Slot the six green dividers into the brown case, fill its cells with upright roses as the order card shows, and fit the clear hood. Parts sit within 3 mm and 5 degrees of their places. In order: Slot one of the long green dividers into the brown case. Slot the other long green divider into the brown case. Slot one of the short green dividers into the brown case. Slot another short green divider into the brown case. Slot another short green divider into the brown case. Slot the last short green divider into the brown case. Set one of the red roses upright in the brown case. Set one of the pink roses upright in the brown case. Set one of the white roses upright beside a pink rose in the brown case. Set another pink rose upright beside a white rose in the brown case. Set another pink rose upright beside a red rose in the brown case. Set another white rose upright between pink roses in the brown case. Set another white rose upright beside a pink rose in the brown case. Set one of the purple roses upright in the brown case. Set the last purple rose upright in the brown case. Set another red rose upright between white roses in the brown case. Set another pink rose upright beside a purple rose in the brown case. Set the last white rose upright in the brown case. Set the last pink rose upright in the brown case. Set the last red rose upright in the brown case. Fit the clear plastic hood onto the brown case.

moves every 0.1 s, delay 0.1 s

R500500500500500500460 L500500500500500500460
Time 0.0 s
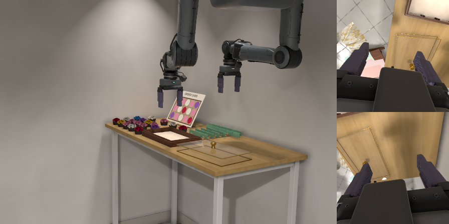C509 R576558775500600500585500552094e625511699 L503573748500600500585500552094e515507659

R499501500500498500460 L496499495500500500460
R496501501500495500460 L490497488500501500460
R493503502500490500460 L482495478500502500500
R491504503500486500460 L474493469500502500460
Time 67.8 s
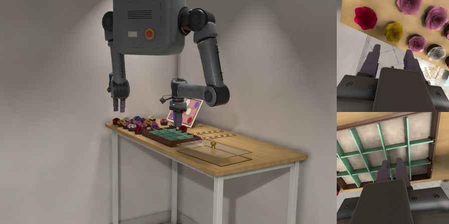C509 R515606799501600501553500415016e555554720 L425603887500600500574500432050e437558798

R546499470499498500500
R547500472500498500500
R546500471500497499500
R546499470500497499500
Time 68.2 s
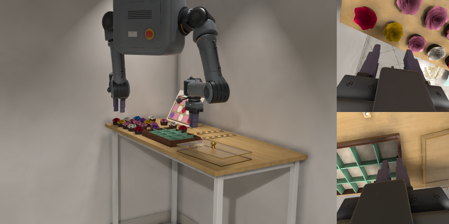C509 R538605784499600500556500417016e547547695 L425603887500600500573500432050e437558799

R548499471500498499500
R548500470500498499500
R548500470500498499500
R547500469499498499500
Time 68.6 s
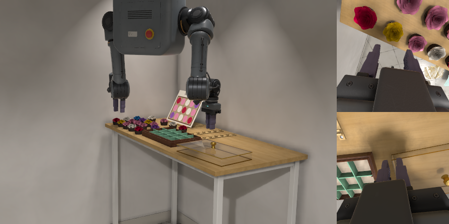C509 R557605773500600501559501419016e527544691 L425603887500600500574500432050e437558798

R547501469499498499500
R548500469499498499500
R547500470499498500500
R547500470500498500500
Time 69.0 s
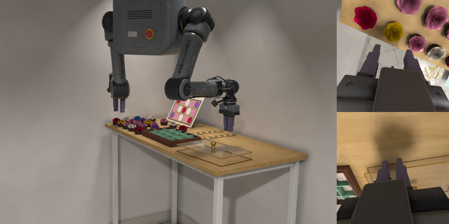C509 R578604760500600500561500421016e511547704 L425603887500600500574500432050e437558798

R546500470500498499500
R546500470499498499500
R546500470499498500500
R547500470500498500500
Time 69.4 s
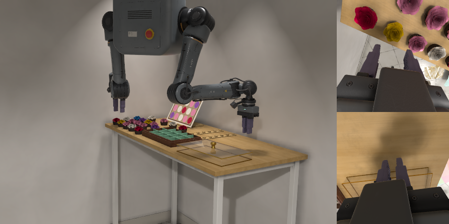C509 R598604747500600500564500423016e515554719 L425603887500600500574500432050e437558798

R547499470500498500500
R545499471499498500500
R543499472499498500500
R535499478500498499500
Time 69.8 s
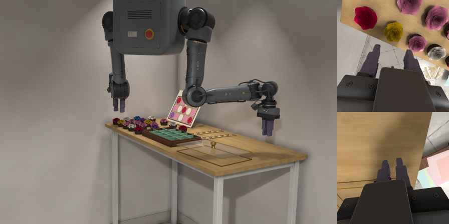C509 R619603734500600500566501425016e532557726 L425603887500600500574500432050e437558798

R524499485500499499500
R511500493
hold
R499501500
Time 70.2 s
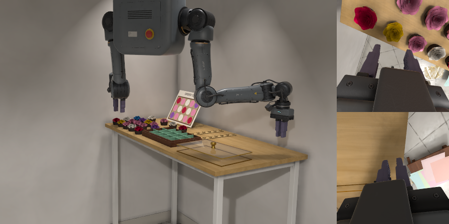C509 R631603727500600501568500426016e543557729 L425603887500600500574500432050e437558798

hold
hold
hold
L499501503500497500510
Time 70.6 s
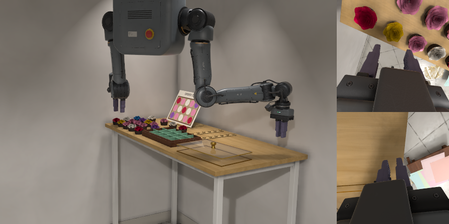C509 R630603727500600500568500426016e542557729 L425603887500600500574500432050e437558798

L498503507500493500500
L496505511500489500500
L496506514500486500500
L495506516500484500500
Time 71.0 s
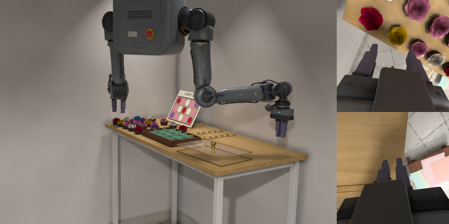C509 R630603727500600500568500426016e542557729 L424605890500600499582500442060e435558801

L495507517500484500500
L495507516501484500500
L495507516501483500500
L494507516500483500500
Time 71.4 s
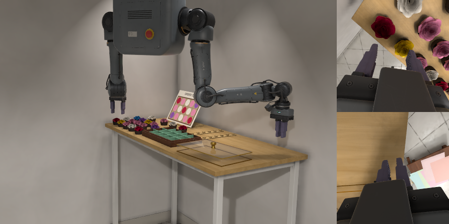C509 R630603727500600500568500426016e542557729 L422608897500600500594500465060e432558807

L495507516500484500500
L496505515501486500500
L497505511500489500500
L498504508500492500500
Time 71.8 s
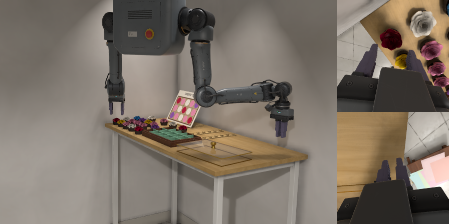C509 R630603727500600500568500426016e542557729 L419611904500600500599500487060e430557814

L498502506500494500500
L498501503500496500500
L499501502
hold
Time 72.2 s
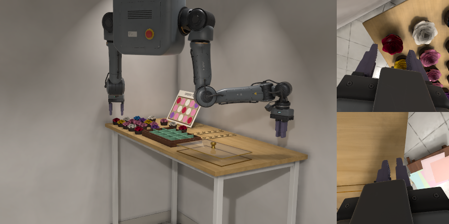C509 R630603727500600500568500426016e542557729 L419612906500600500600500496060e429557817

hold
hold
L500509500500499500497
L500518500
L500519499
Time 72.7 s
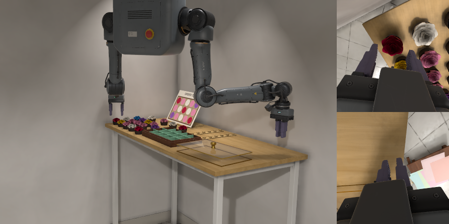C509 R630603727500600500568500426016e542557729 L419614907500600500600500496060e429557817

L500515500
L500509500501500500497
hold
L500500499500501500497
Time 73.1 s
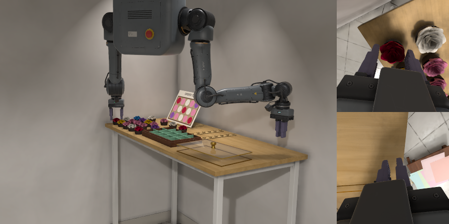C509 R630603727500600500568500426016e542557729 L418620907500600500600500496054e429557817

hold
L500500500500500500497
hold
L500500500500500500497
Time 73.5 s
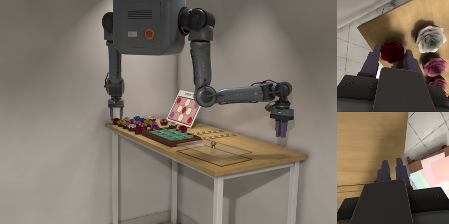C509 R630603727500600500568500426016e542557729 L418620906500600500600500496049e429557817

hold
L500500500500500500497
L500499500500500500497
L500491500500500500497
L500480500500500500497
L502467499500500500497
